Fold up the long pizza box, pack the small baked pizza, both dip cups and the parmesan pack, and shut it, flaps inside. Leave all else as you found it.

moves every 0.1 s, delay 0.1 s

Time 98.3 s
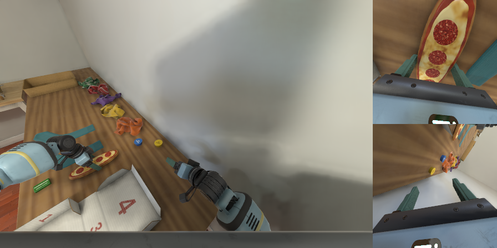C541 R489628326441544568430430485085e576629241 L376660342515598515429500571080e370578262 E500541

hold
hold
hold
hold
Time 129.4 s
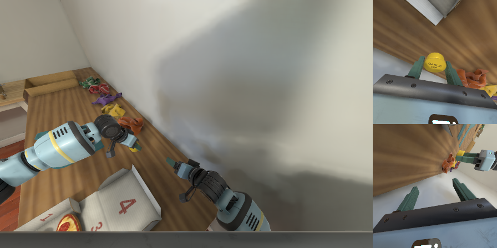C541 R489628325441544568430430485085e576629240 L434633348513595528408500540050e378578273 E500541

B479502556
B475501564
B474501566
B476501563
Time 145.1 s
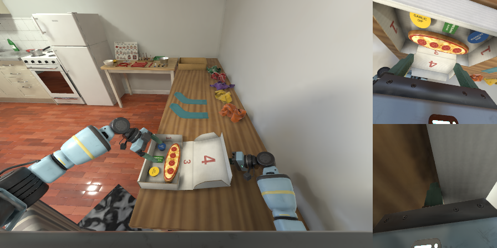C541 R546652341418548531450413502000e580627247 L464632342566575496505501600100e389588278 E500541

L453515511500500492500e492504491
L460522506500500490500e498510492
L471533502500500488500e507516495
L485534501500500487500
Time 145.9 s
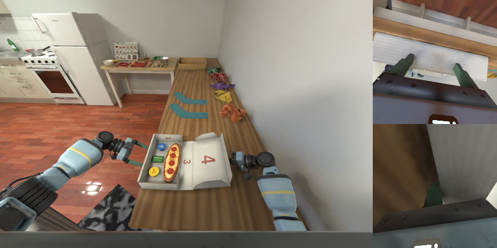C541 R545652341418548531450413502000e580627247 L446651346582557496505500600100e393596275 E500541

hold
hold
hold
R486501502 L501501500500499500500
R472501504500499502520 L500502500
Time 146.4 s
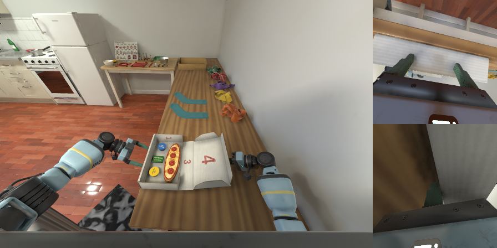C541 R546652341418548531450413502000e580627247 L446651346582557496505500600100e393596275 E500541

R469498504500499506500
R476494502500500510540
R480489501501500514526
R480484501501500517535
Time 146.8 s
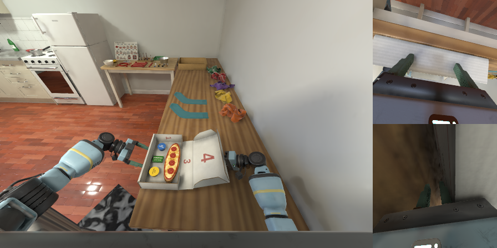C541 R534650342413539531460408502036e573627249 L445652346582557496504500600100e393596275 E500541

R477484501501501517500
R475485501501501515531
R471487501501500513500
R468488501501500512530
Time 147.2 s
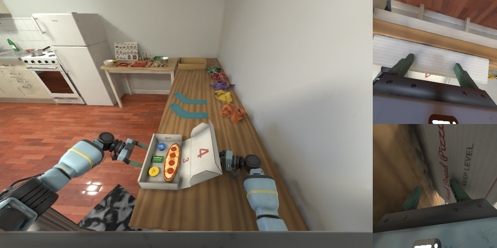C541 R526645343407519532481402501078e567628249 L445651346582557497504500600100e393596275 E500541

R465492501500500511500
R464494501500500511500
R474492501
R485490501500500501500
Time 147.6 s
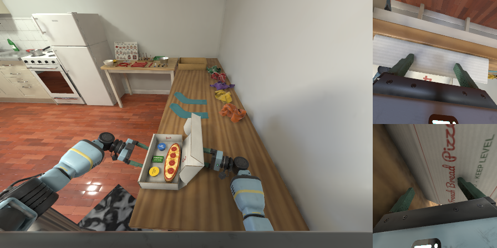C541 R511641343405501532499400500108e558627250 L446651346582557496504500600100e393596275 E500541

R489487501
R487488500500500496500
R483491500500500489500
R479494501500500483500e494499500
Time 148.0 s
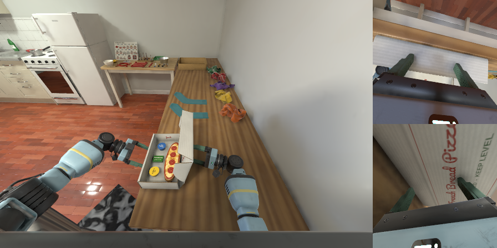C541 R505636344405502531498400501108e554627249 L446651346582557497504500600100e393596275 E500541

R478498501500500481500
R477500501499500480500
R478503501499500479500
R478504501499500478500
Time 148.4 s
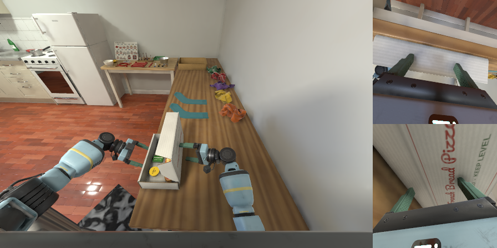C541 R495635344409528531471404501108e552627250 L446651346582557496504500600100e393596275 E500541

R479508500499500476500
R481509500499500475500
R488508501500500480500
R495507501500500487500
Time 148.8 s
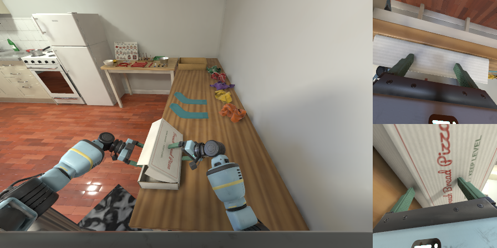C541 R487637344424558531440420503108e550624256 L446652346582557496504500600100e393596275 E500541

R499505500499500493500
hold
hold
L488483501500499500500
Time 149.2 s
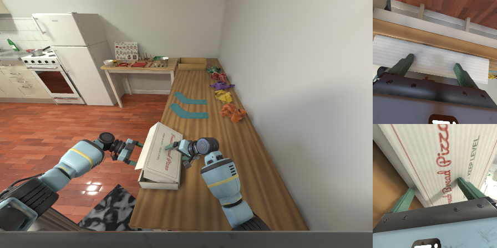C541 R485639345432567530431428503108e549623258 L446652346582557496504500600100e393596275 E500541

R500501500 L477466502
L481455502
L496454500
L507452499e484482497
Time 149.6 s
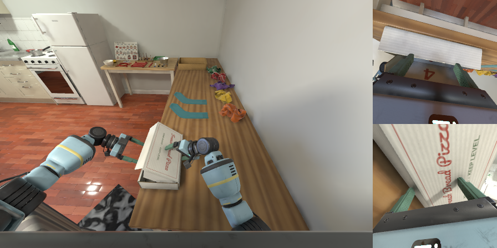C541 R486639345432567530431428503108e549623258 L440639347582557497503500600100e387591273 E500541

L514454500e488483500
L520475499
L523499499
R499501501500499499500 L518511500
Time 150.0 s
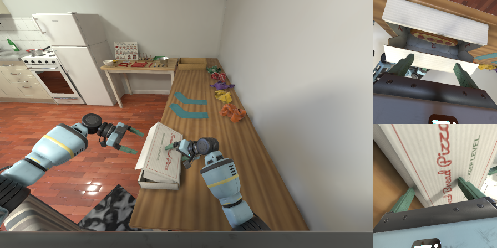C541 R485639345432567530431428503108e548623258 L445623346582558497503500600100e382586273 E500541

R498501502500499498500 L511514500
R498502502500500497500 L507515500
R498502501500500496500 L507515500
R498503501500500495500 L506515500
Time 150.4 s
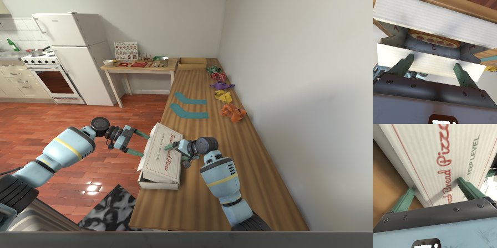C541 R485639345433568530429429503108e548622259 L451628346582557497504500600100e385589274 E500541

R498504500500500495500 L504516500
R498506500500500494500 L501516500
R498507500500500493500 L499515500
R498507500500500493500 L497514501
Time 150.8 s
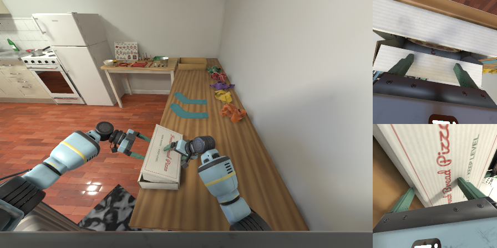C541 R484641345439574530423436503108e547621261 L452635346582557497504500600100e388592274 E500541

R498506500500500493500 L496511501
R498507500499500494500 L496506501
R498508500499500495500 L495501500
R498509500500500495500 L486500500
